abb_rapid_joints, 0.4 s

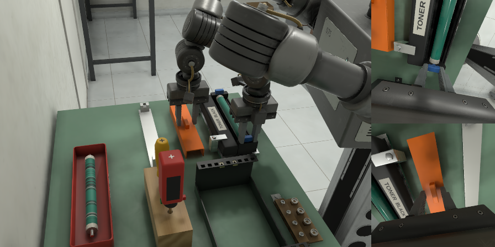R joints 114 -3 -119 92 -59 22 83, 502 -1 43, 0 1 -100, 97 23 0, 37. L joints 113 10 -103 138 -67 9 141, 335 89 58, 1 0 -100, -97 -23 -1, 27. Torso joints 648. Base. Camera 521 810 646, -2 -80 -60, -100 0 3
T_ROB_R: MoveAbsJ [113.7,-3.4,-118.6,92.4,-58.7,22.3,82.5], vmax, fine, tool0;
T_ROB_R: g_MoveTo 36.6;
T_ROB_L: MoveAbsJ [113.3,9.7,-102.9,137.9,-67.2,8.8,140.8], vmax, fine, tool0;
T_ROB_L: g_MoveTo 26.6;
Set_torso [647.6];
Set_base [0.0,0.0,0.0];

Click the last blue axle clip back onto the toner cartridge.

T_ROB_R: MoveAbsJ [114.0,-3.3,-118.5,92.5,-58.8,22.5,82.6], vmax, fine, tool0;
T_ROB_L: MoveAbsJ [113.7,9.8,-102.5,138.2,-67.2,9.4,141.2], vmax, fine, tool0;
T_ROB_L: g_MoveTo 0.3;
Set_torso [646.5];
Set_base [0.1,0.0,0.0];
